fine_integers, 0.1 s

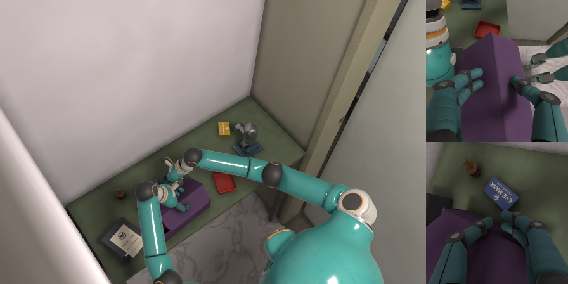R 662 30 76, 34 38 -86, 30 -91 -29, 13, tips 0 -15 145, 12 15 146, -12 15 147. L 533 45 162, -15 -53 -83, -96 27 1, 48, tips 0 33 145, 12 -32 146, -12 -32 147. Base. Camera 13 509 1660, 34 -41 -85, -73 -68 3
66241,2999,7589,-27085,-3362,-5628,1314,0,-1549,14518,1152,1462,14650,-1151,1487,14654,53335,4544,16154,15888,-20961,4746,4836,0,3324,14547,1152,-3223,14619,-1152,-3220,14721,0,0,0

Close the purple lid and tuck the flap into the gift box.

66277,3043,7575,-27087,-3363,-5620,1301,0,-1521,14516,1151,1430,14668,-1151,1468,14691,53629,5012,15253,16064,-21099,5278,4599,0,3163,14516,1152,-3200,14617,-1151,-3136,14728,21,19,1
